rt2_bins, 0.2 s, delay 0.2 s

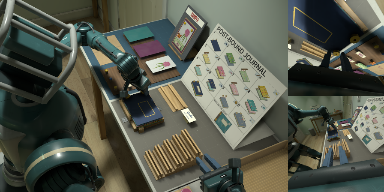R 448 -275 182, 1 95 -30, 100 1 4, 18. L 442 180 68, 37 19 -91, -44 90 1, 30. Base. Camera 63 -718 1021, 28 65 -71, 92 -39 0

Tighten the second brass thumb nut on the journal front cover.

0 128 128 128 128 128 128 213 129 128 126 108 162 182 186 128 128 128
